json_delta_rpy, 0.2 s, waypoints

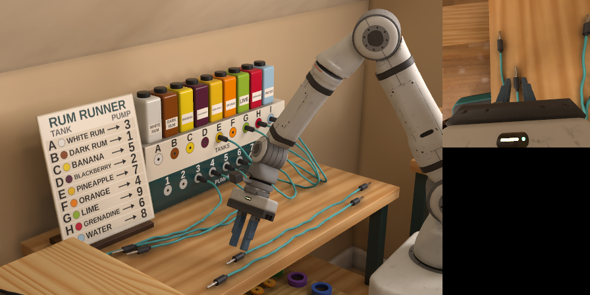R 461 265 43, 4 49 -87, 99 -10 -1, 23. Base. Camera -349 1429 799, 56 -76 -34, -80 -59 -1

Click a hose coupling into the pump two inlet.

{"arm": {"position": {"x": 0.1, "y": 0.0, "z": -19.2}, "rotation": {"roll": 0.0, "pitch": -0.1, "yaw": 0.0}}}
